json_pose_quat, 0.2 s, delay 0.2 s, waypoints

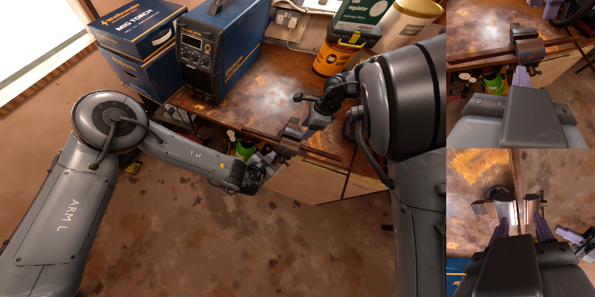R 563 -312 191, -1 0 -100, -96 27 1, 55. L 479 -190 127, 67 -60 -44, -69 -72 -7, 0. Base. Camera 223 2 680, 46 1 -89, 3 -100 0
{"right": {"position": [0.563, -0.312, 0.191], "rotation": [0.001, 0.606, -0.796, -0.002], "gripper": 0.055}, "left": {"position": [0.479, -0.190, 0.127], "rotation": [0.169, 0.779, -0.337, 0.501], "gripper": 0.000}, "base": [0.000, 0.000, 0.000]}

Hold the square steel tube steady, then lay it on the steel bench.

{"right": {"position": [0.562, -0.311, 0.181], "rotation": [0.001, 0.576, -0.817, 0.001]}, "left": {"position": [0.477, -0.197, 0.125], "rotation": [0.173, 0.772, -0.344, 0.506]}}
